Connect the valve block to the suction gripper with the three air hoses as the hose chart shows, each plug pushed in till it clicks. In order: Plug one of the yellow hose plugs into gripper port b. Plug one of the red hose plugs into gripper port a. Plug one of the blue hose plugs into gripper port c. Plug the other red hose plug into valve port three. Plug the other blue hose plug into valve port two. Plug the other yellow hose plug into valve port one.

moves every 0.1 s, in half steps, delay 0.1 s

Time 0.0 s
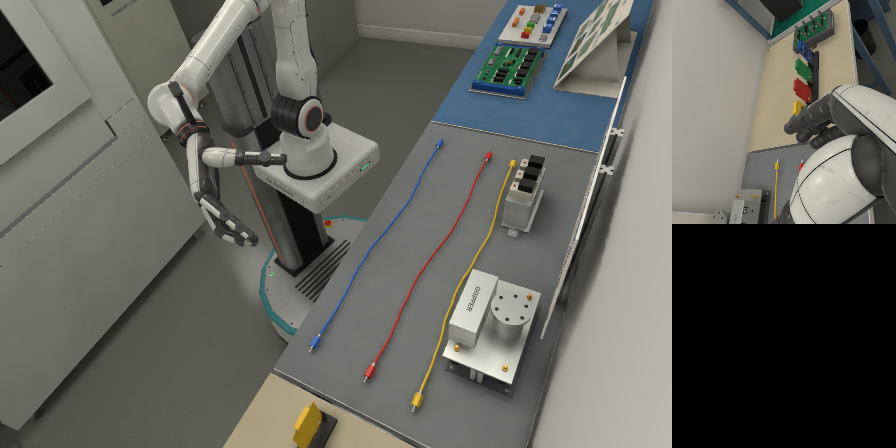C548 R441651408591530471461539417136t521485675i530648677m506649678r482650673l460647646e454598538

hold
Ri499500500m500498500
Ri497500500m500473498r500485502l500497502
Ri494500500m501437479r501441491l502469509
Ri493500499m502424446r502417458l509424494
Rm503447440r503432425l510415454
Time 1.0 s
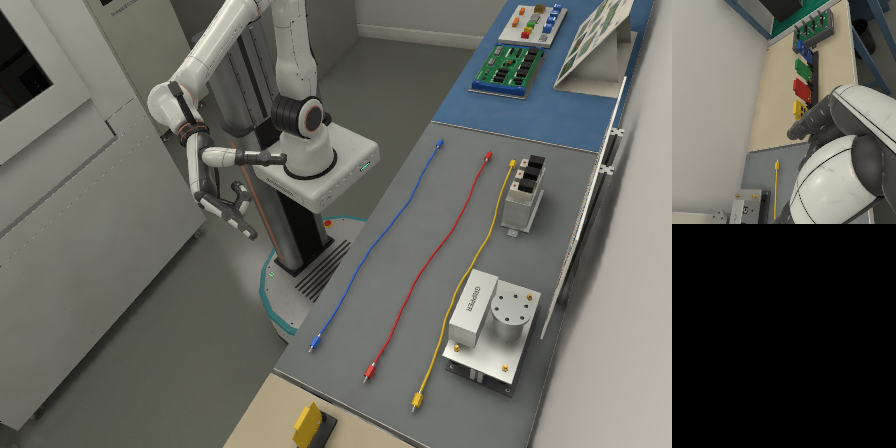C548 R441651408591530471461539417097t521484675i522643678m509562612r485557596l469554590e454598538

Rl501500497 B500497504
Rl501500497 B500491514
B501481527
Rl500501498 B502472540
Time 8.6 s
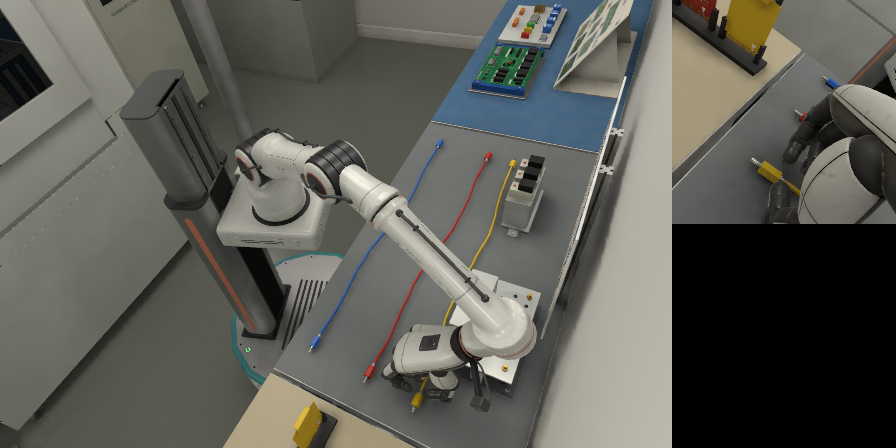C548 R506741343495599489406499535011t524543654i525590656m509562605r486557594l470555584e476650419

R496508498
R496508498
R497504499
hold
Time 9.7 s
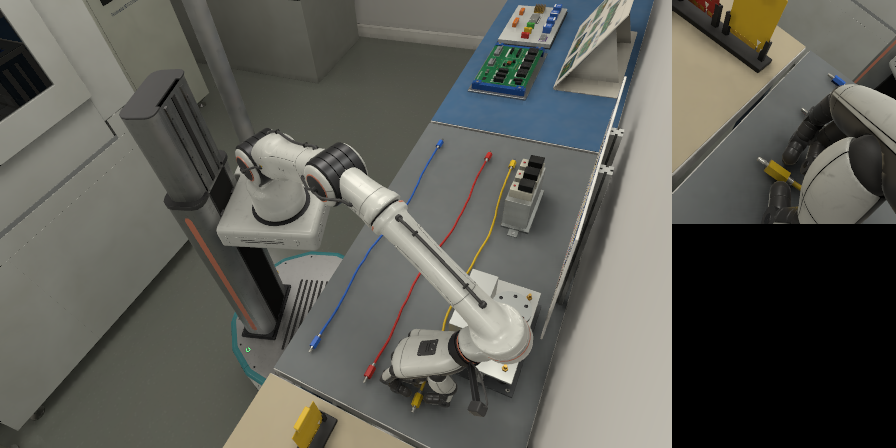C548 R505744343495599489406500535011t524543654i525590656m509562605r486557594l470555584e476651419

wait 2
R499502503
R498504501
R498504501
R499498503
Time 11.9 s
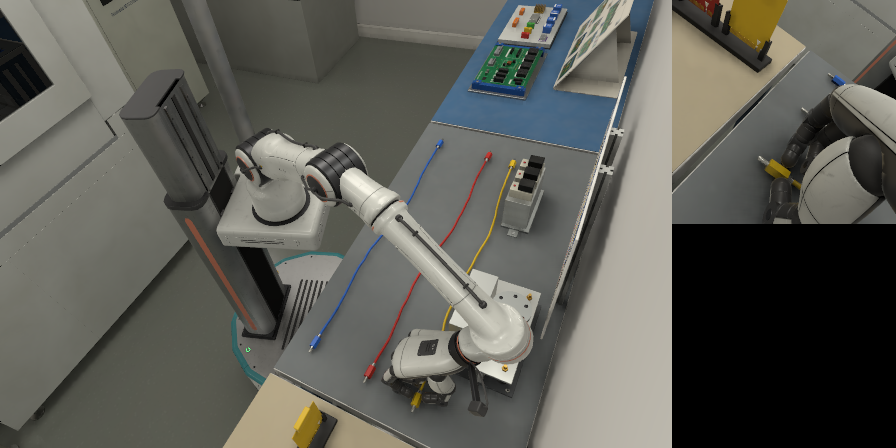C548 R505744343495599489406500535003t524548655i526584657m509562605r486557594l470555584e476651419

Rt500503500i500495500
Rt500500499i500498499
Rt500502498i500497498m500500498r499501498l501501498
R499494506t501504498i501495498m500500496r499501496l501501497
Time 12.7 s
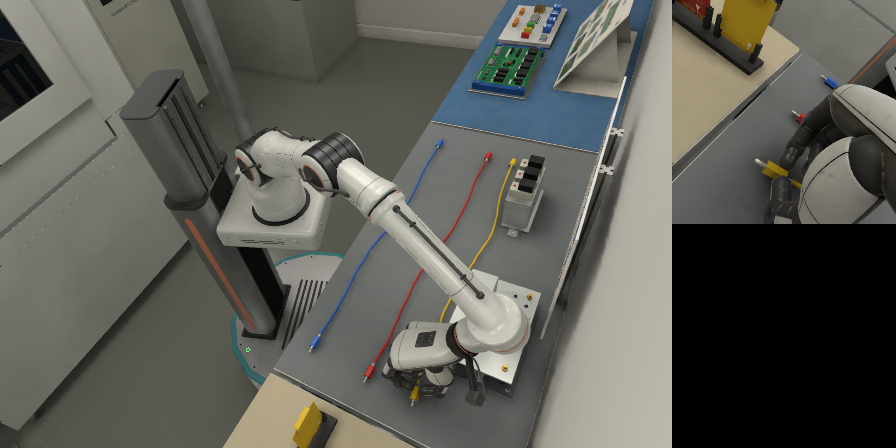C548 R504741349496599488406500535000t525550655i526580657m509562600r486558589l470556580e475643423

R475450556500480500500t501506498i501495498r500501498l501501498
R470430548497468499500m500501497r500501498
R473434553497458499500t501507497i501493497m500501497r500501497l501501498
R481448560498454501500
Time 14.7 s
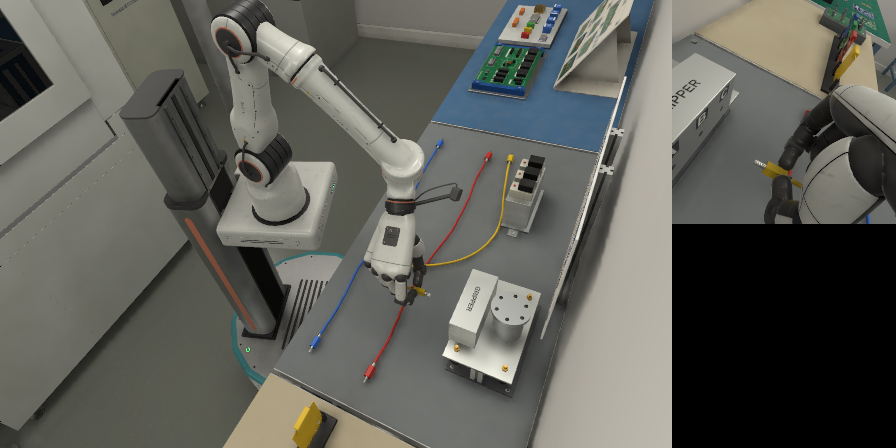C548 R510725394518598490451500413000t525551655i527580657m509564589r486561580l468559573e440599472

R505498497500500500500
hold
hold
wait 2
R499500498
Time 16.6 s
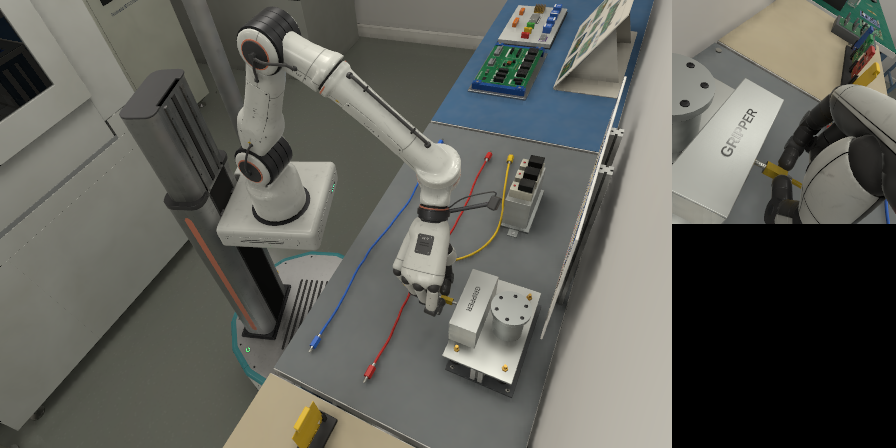C548 R524724387513599493452500412000t525551655i527580657m509564589r486561580l468559573e452603465

R503498498
hold
hold
R502498499500502500500t504518491i503483490m500500501
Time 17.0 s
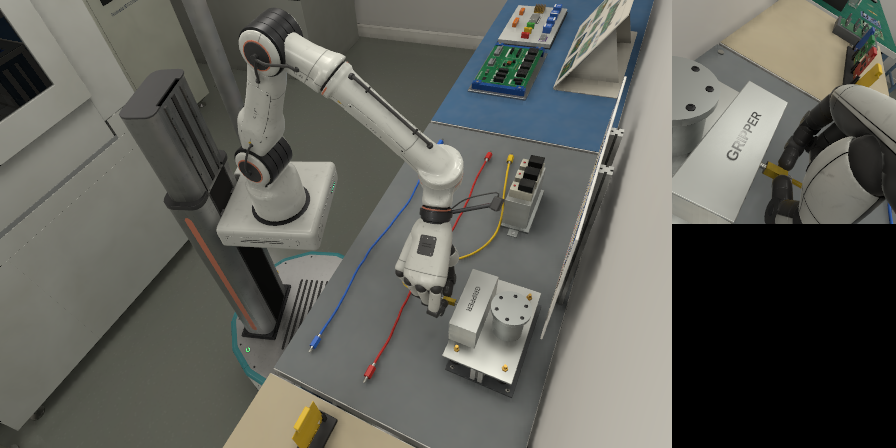C548 R524724386513599493452500412000t524551655i527580657m509564589r486561580l468559573e452603465

Rt504524486i504477485
R504498499500502500500t504524486i502476484m500501500l501500500
R507496500m500500499
R504500499500502500500m500500499
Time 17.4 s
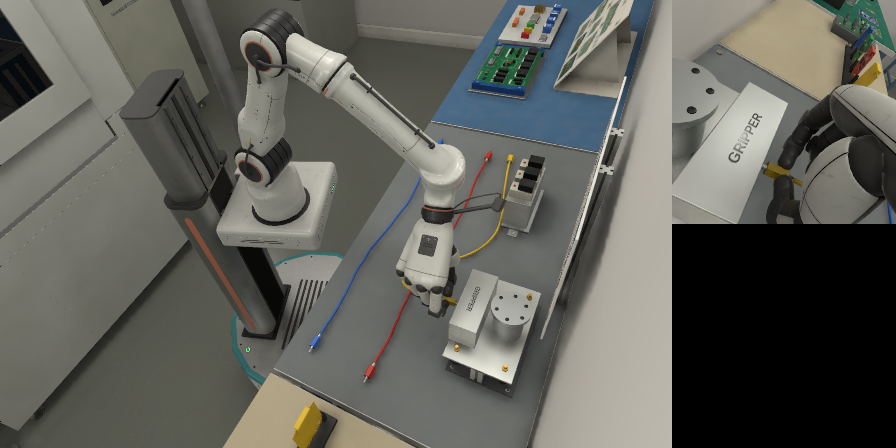C548 R525723386513599492450500413000t523552655i526580657m509564590r486561580l469560573e453603464

R503500498500502500500
R505500497500502500500
R508500497500504500500
R509500496
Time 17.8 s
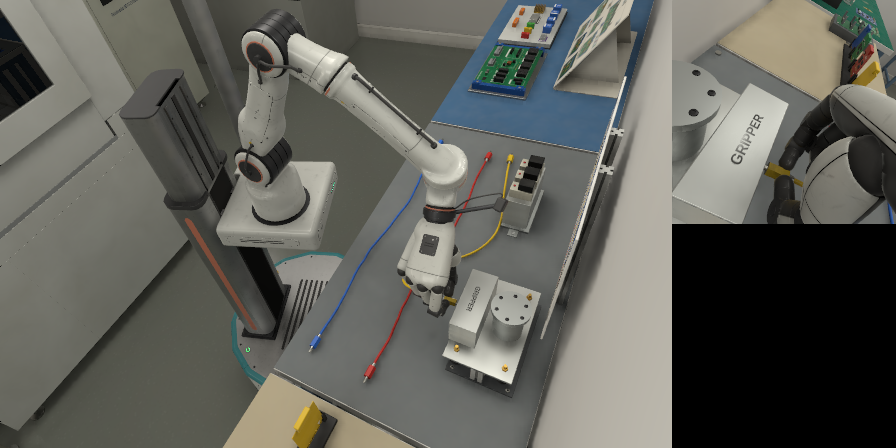C548 R526723386513599492449500414000t522552655i526580658m509564589r486561580l469560572e454604464

R507502495500504500500
R508500494
R510500493500502500500
R512500492500502500500
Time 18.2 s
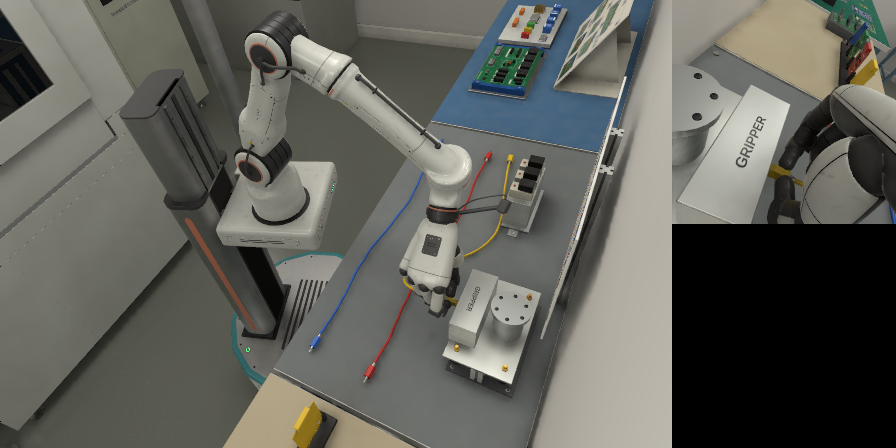C548 R526724386513599492447500415000t522552655i526580658m509564589r486561580l469560572e456605463

R514500493500502500500
R516500491500502500500t509523487
R518498490500502500500t506523487
hold
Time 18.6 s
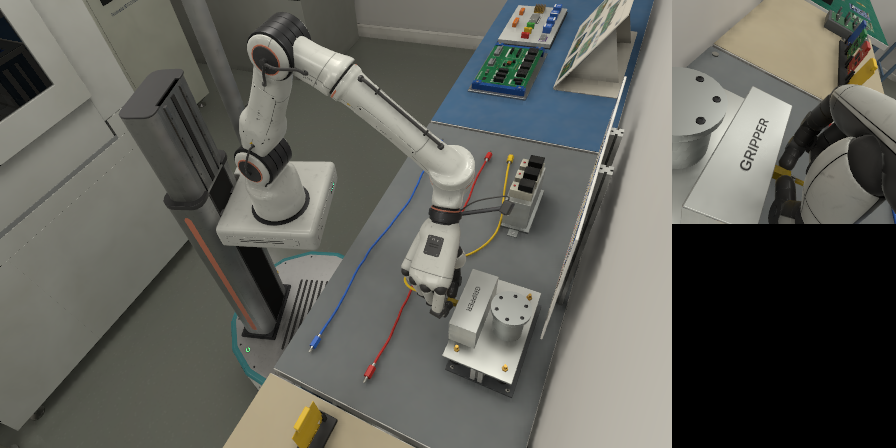C548 R528724385513599491445500416000t521552654i526580658m509564589r486561580l469560572e457605463

hold
R508500494500498500500
R505500497500496500500
R503500498500494500500
R501498497
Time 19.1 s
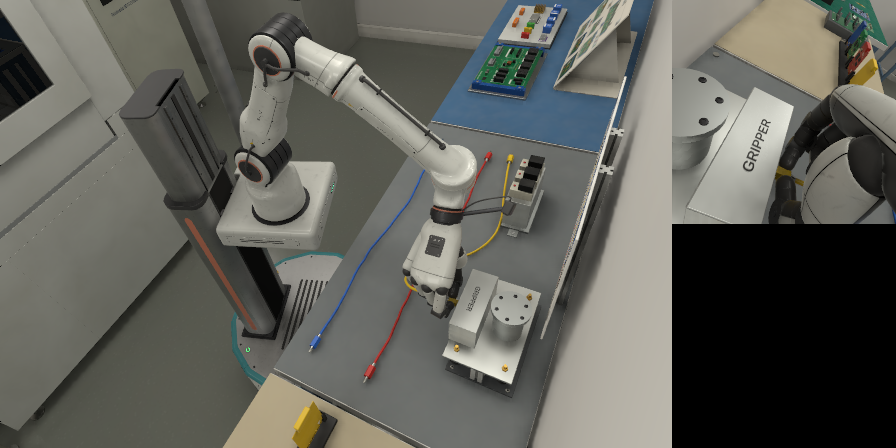C548 R528724385513599491446500416000t521552654i526580658m509564589r486561580l469560572e457605463

R499498498500496500500
R498500501
R497500499501496502500
R496500501
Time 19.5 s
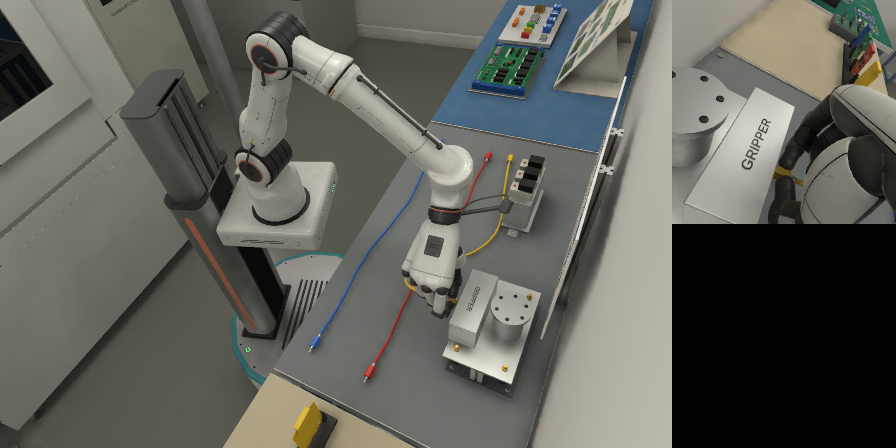C548 R528724385514599492448500414000t521552654i526580658m509564589r486561580l469560572e456605463

R494500502500498500500
R492500503500498500500
hold
hold
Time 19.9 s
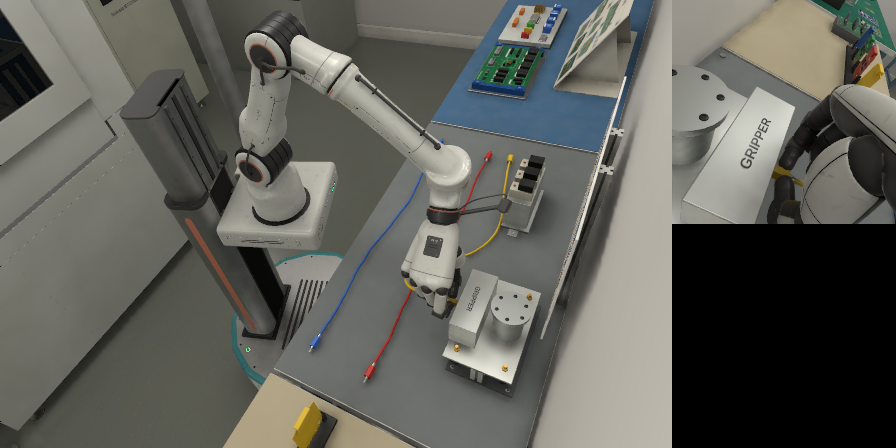C548 R527724385514599492450500413000t522552655i526580658m509564589r486561580l469560572e455604463

R497500502t504518490i504481488
Rt501506497i501493497
R496498501t500499500i501500500
R496494501t500499500i500501500
R492480506t500498500i500503500
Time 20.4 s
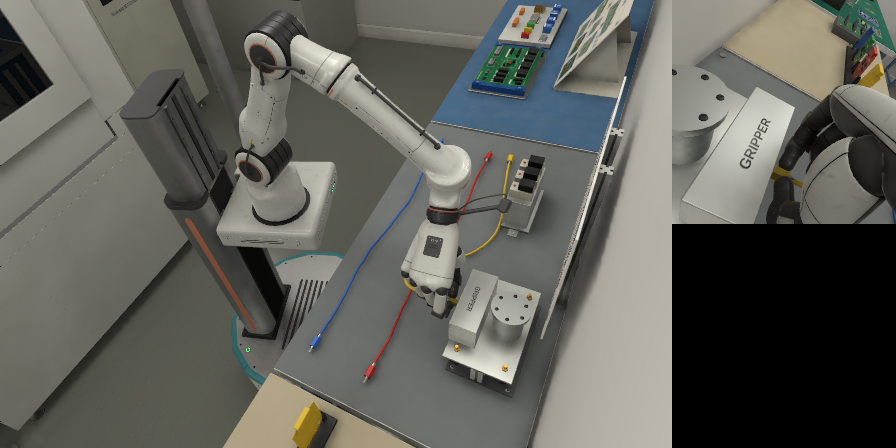C548 R527723385513599492450500413001t522550655i526581658m509564589r486561580l469560572e455604463

R484464509t500498500i500503500
R469460512497510495500t500495500i499507500m500499502r500499502l500499502
R458466512493524490500t501494500i499508499m500499508r500500505l500500504
R444480507493540486500t502496500i499505499m500497510r500497508l500499505
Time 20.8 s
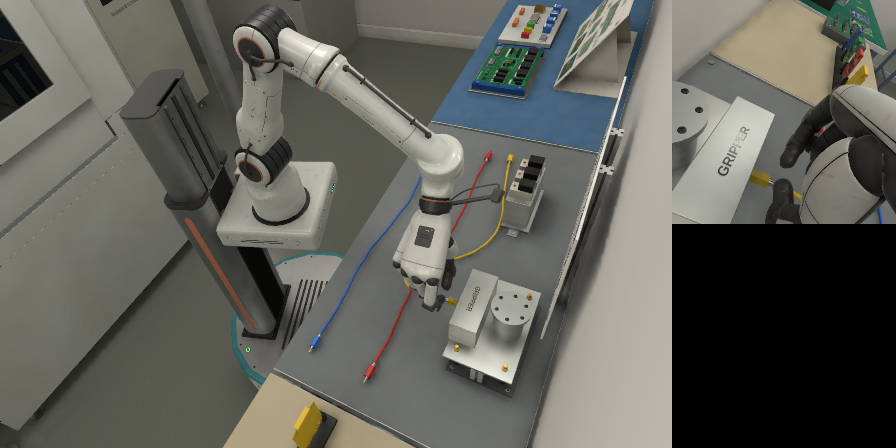C548 R521716387516598488443500418009t522546655i525588657m509563592r486561582l468559575e448601467

R439492496491548484500m500499510r500499504l502497508
R438502487493554486500m500500508r500496506l502496505
R441510482496558488500r500497505l501499503
R444516475502558489500l500500503
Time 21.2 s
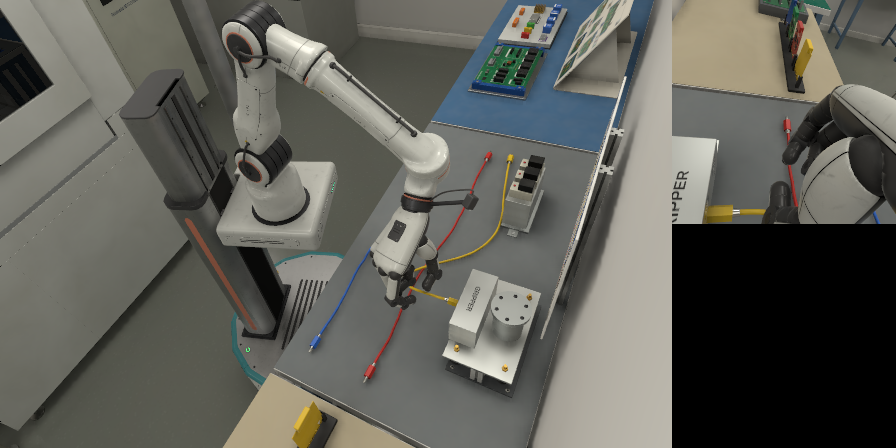C548 R508715384521595476415505447011t524544655i525590657m509562604r486556590l470556582e445600467

R446520472503558491500m500500501r500500503
R450524469505558494500r500501502
R454526469509558496500m500500501
R457528466514558500500
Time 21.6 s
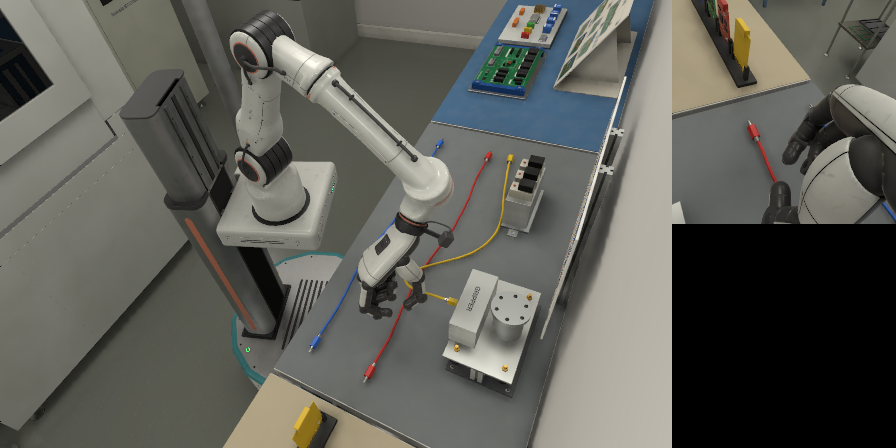C548 R498720378516594471402512483011t524544655i525590657m509561605r486556593l469556584e449602462

R459530465517556503500
R464536466518554505500
R468538468519550506500
R476538475517542507500
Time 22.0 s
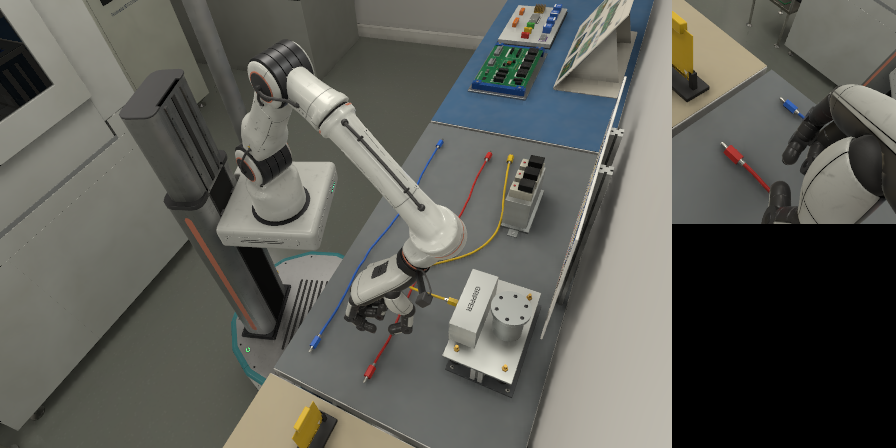C548 R489727371503598480404509527011t524544655i525590657m509561605r486557594l469556584e457610447

R484534484513532508500
R492524491508520504500
R495514496504512502500
R497506499
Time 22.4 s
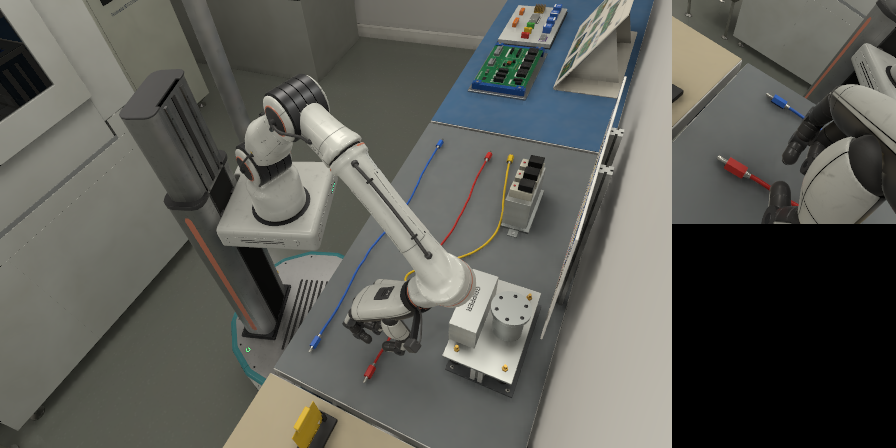C548 R486734368494599490413500549011t524544655i525590657m509561605r486557594l469556584e463622433

hold
hold
hold
hold
hold
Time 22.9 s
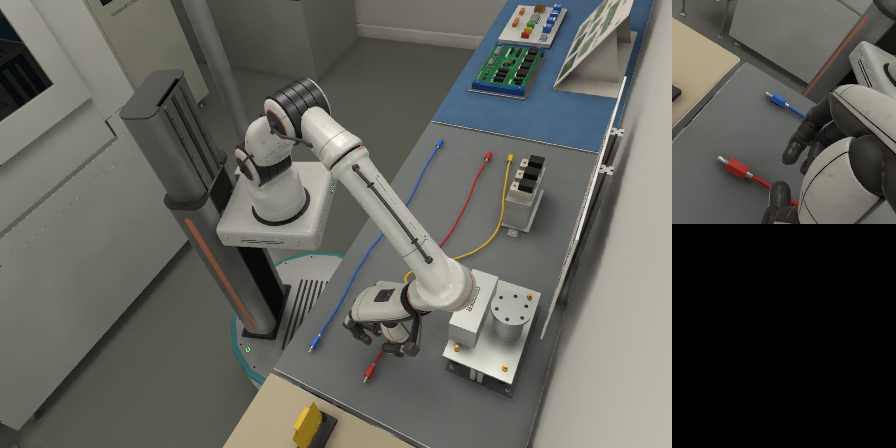C548 R486734368494599489413500549011t524544655i525590657m509561605r486557594l469556584e463622433

hold
R498498504
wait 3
R494506487
R487514475
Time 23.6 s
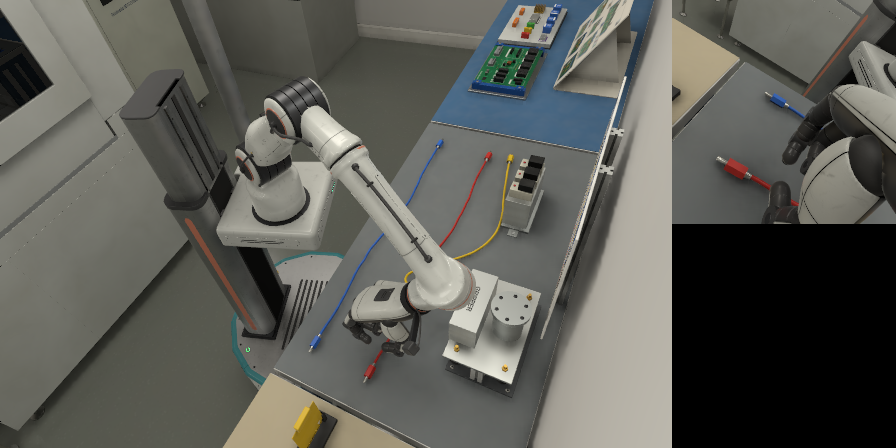C548 R486734368494599489413500549011t524544655i525590657m509561605r486557594l469556584e463622433

R482526466
R482530464500502500500
R485526474
R491518487
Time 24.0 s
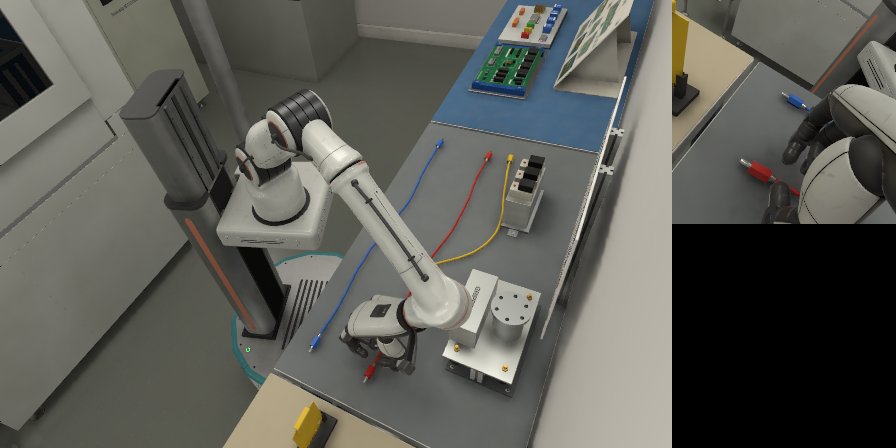C548 R483740361494599490413500550011t524544655i525590657m509561605r486557594l469556584e464628427

R494512495
R496508498
R497504499
hold
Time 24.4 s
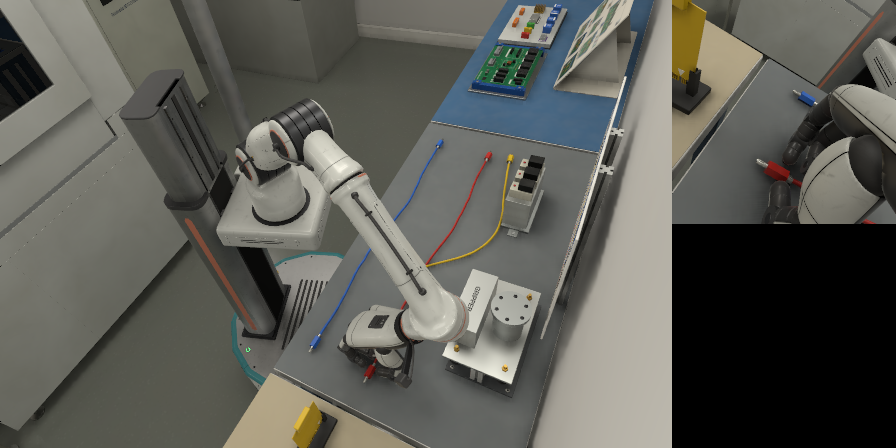C548 R482743359494599490413500550011t524544655i525590657m509561605r486557594l469556584e464629426

hold
hold
Rt500505500i500495500
hold
Ri501494500
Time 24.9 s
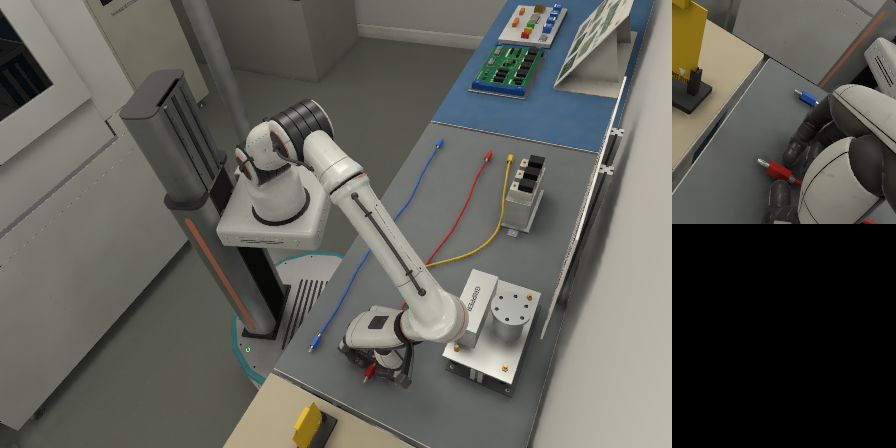C548 R482744359494599490413500550007t524547655i525587657m509561605r486557594l469556584e464629426

Rt500502500i501494500
Rt500502500i501494500
Rt500503500i500499500
Rt500502498i500496497m500500499r500501499
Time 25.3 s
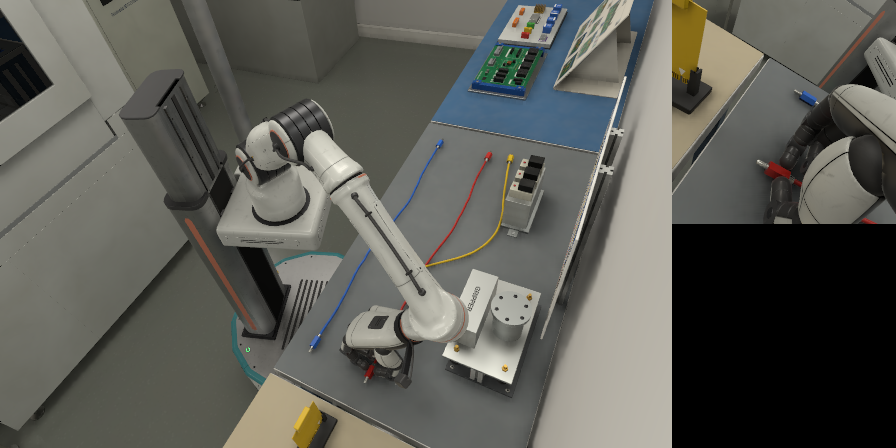C548 R482743359494599490413500550001t524549655i526582658m509562605r486557594l469556584e464629426

Rm500500497r500501497l501500498
R498492501t501503498i501494498m500500496r500501496l501500497
R498478501i501496499m500500496r500500496l501500497
R499460506498494501500t501504499m500500497l500501497
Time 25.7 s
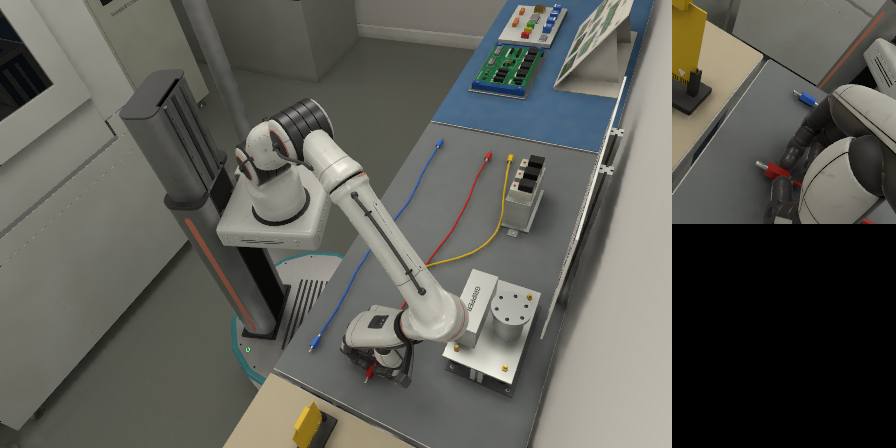C548 R482742359494599490413500550000t524550654i526580656m509562602r486558590l470556582e464629426

R500446510497484502500t501505498i501496498m500500497r500501497
R502440523498472504500t500506498i500495498m500501497l500501498
R508444536497462507500m500501497r500501497l500500498
R513452547496456508500t501507497i501494497m500500497l501500498
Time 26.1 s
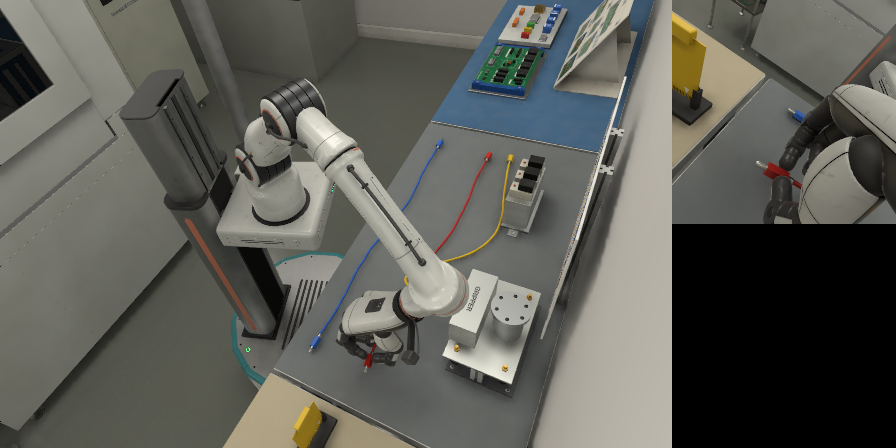C548 R482730363494599486405499531000t524550654i526580657m509563597r486558586l469557579e461619436

R518460554496454508500t501508497i501493497r499501498l501500498
R522468556496454508500i501492496m500500498r499501498l500501498
R523474555496454508500t501509496m500501498r500501498l500501498
R524478556495454506500i502491496m500501497r500501498
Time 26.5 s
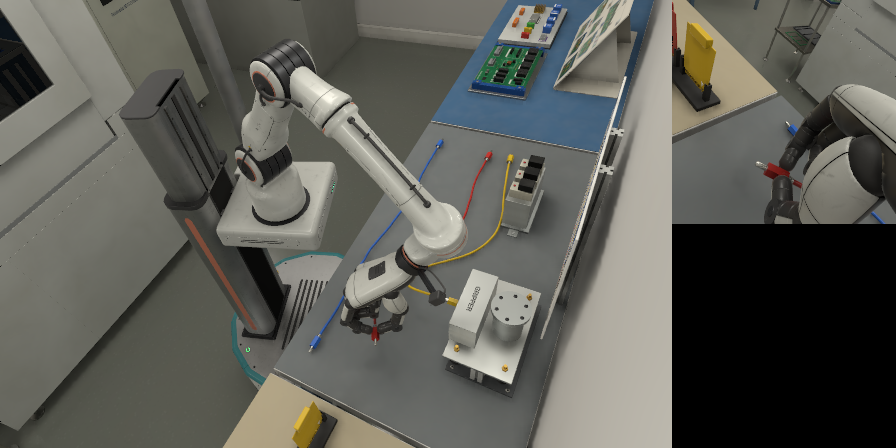C548 R486723373495598481400495500000t524550655i526580657m510562595r486559584l469558576e458611448

R525480558495454506500
R525484558496456508500t502511495i502490494m500500498r500501498l501501498
R527488557496456508500
R529492556497456507500t502512495i502488494m500501498r500501498l500501498
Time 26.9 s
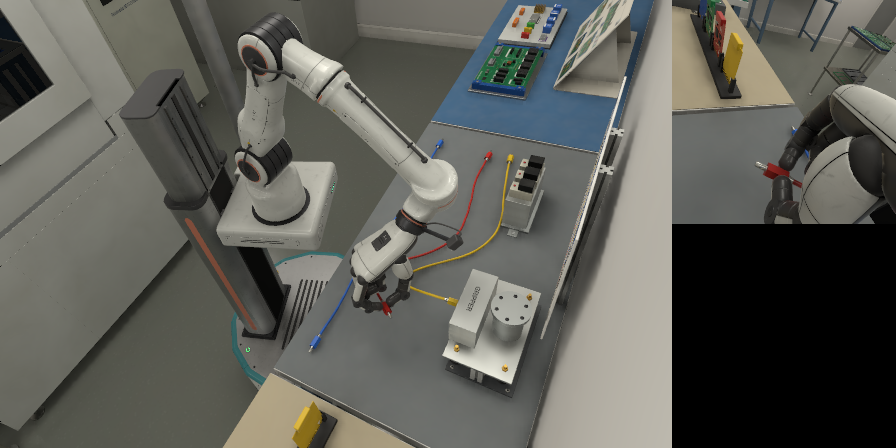C548 R493719386498597475408488462000t524550655i526579657m510563592r486560582l470559574e451603464

R532494556496454505500
R534496552496454505500
R535500551496456505500m500500499r499501499l500500499
R539508546496454505500
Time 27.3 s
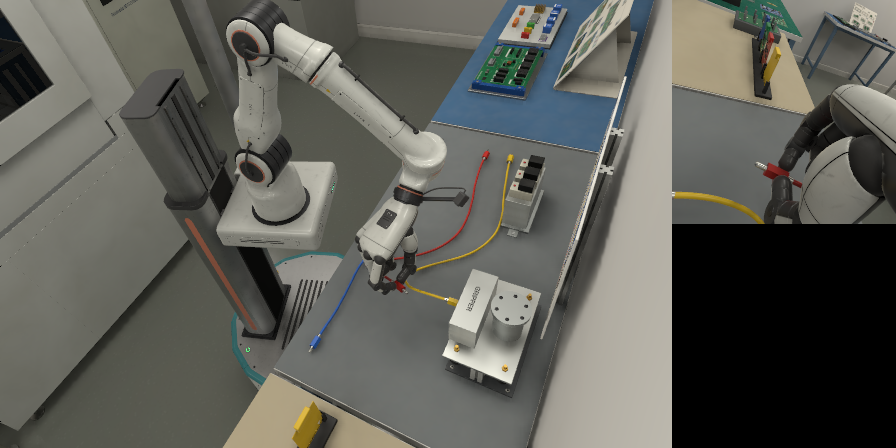C548 R501719398502596472428482433000t524550655i526579657m510564590r486561580l469560573e445600472

R543514541496454505500
R547520529498462504500
R548528510499474503500
R541526496500486500500
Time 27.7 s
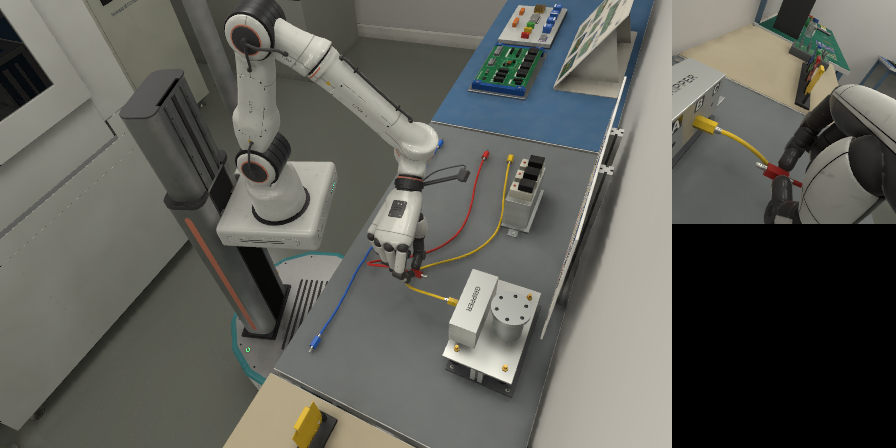C548 R512723404506595471451477416000t524550655i526579657m510564589r485561580l468560572e447600474

R530512491
R514500493
R504498495
R499498498
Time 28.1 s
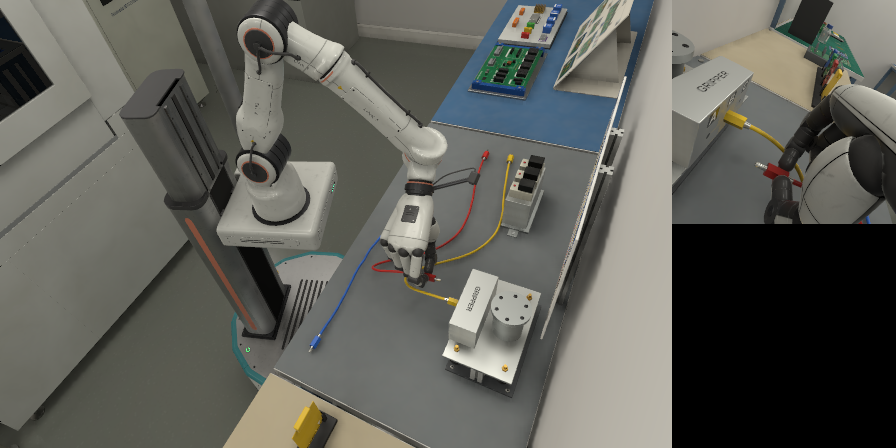C548 R516725403507595471453478415000t524550655i526579658m510564589r485561580l468560572e451601473

hold
hold
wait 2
R510496493
R523494487502504503500
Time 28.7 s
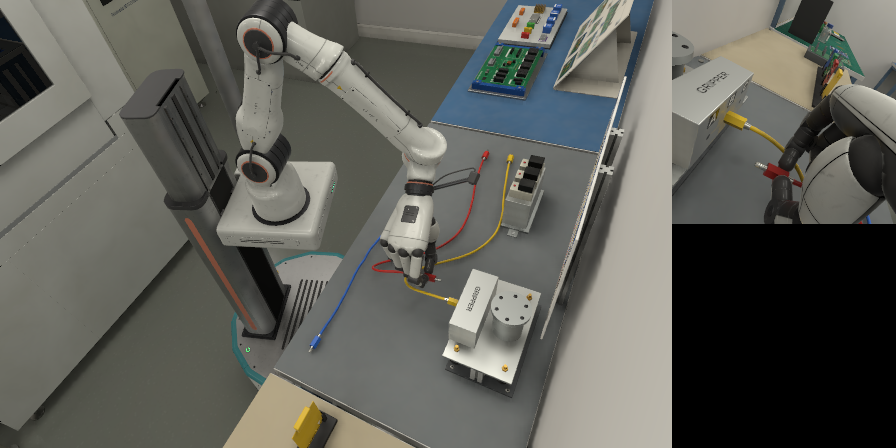C548 R516725403508595471453478415000t524550655i526579658m510564589r485561580l468560572e451601473

R536492482503506505500
R543492478502506506500
R538494478502504506500
R532496483
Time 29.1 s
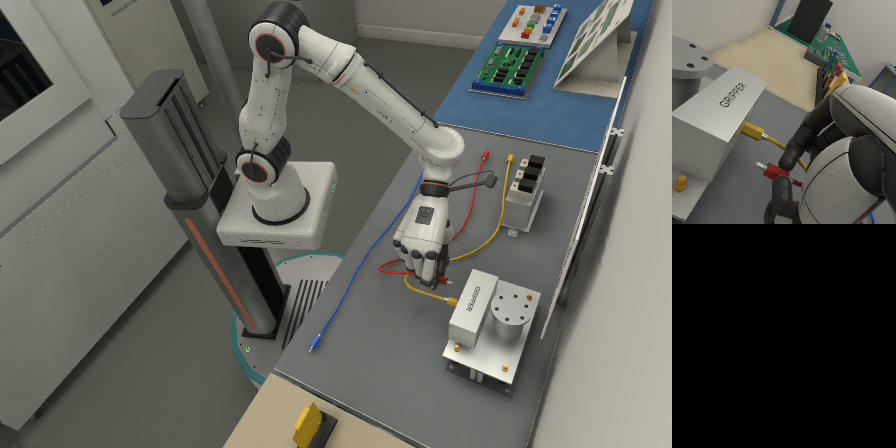C548 R525723398502596473450477416000t524551655i526579657m510564589r485561580l468560572e459605470

R523496487
R513498491
R508498494
R508498497
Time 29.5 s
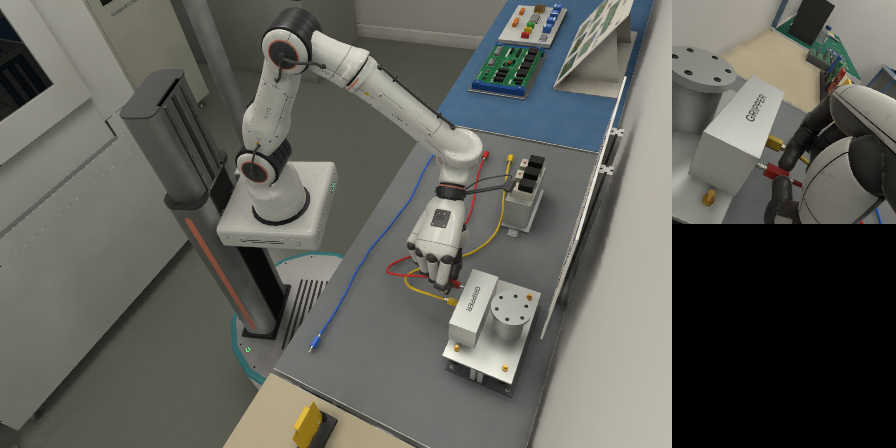C548 R529723396501596473450477416000t524551655i526579657m510564589r485561580l468560572e462606468

R503498498
R502498499
hold
hold
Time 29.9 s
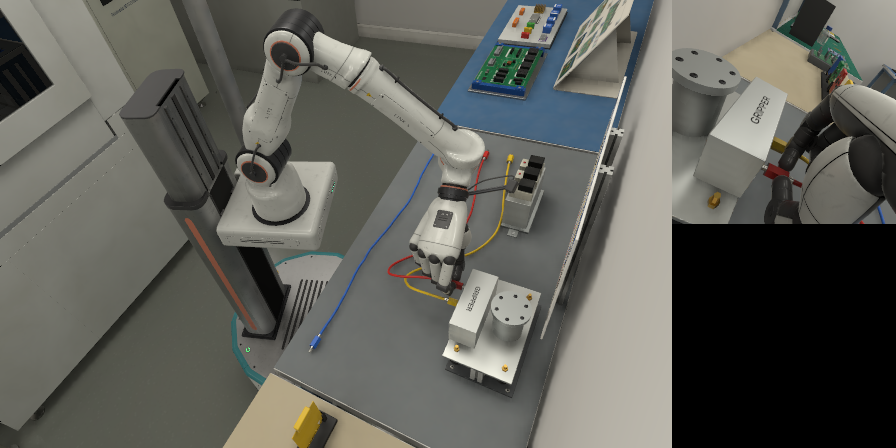C548 R530723395502596473450477416000t524551655i526579658m510564589r485561580l468560572e463607468

R502498499500502500500
R505498497t503518491i504483489m500500501l501500501
R508498497t504525486i505477484
R509498496499502498500i505476484m499500500l501500500
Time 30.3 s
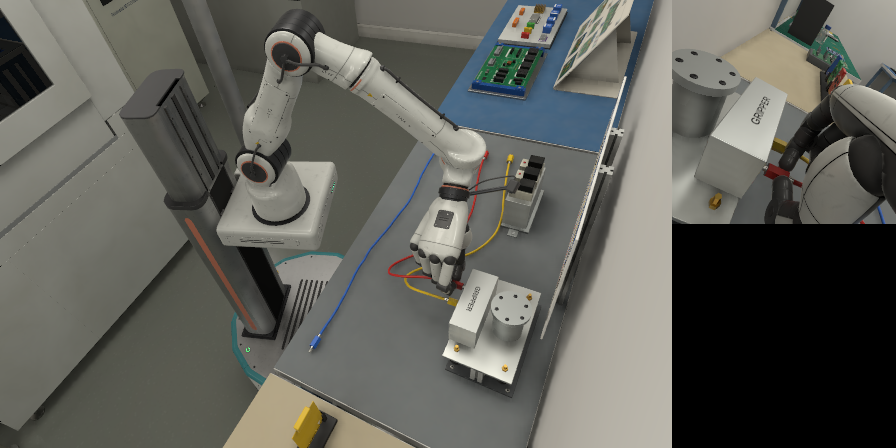C548 R530723395501596473450477417000t524551655i526579657m510564590r485561580l469560573e464607468

R509500496t505526486
R508500494502502499500m500500499r500500499
R510498493502502499500i505475484
R513498494499502498500
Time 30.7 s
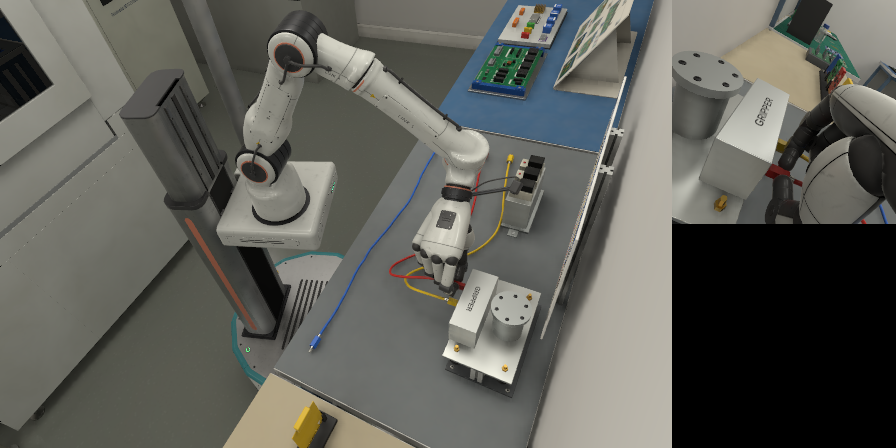C548 R531723395502596473448478417000t524552655i527579658m509564590r485561580l469560573e464608468

R514498493499502498500
R516498491500502500500
R518498490500502500500
R518500490
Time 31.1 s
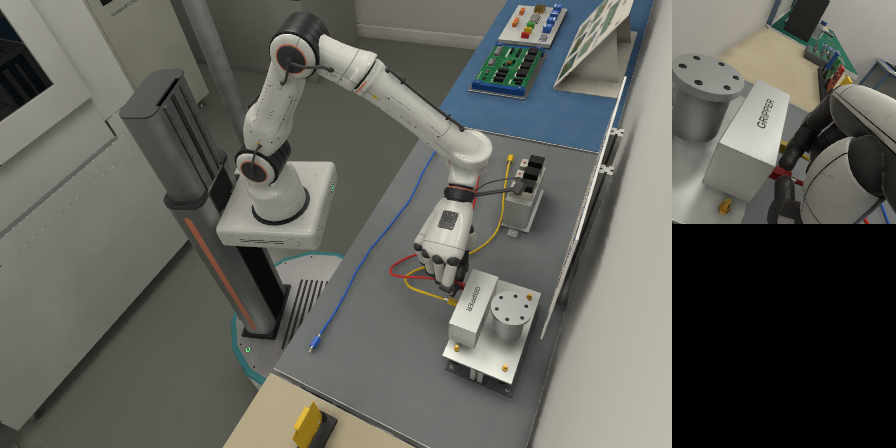C548 R532723394501596473446478419000t521552655i526580658m509564589r485561580l469559572e466609467

R513500491
hold
hold
R508498494
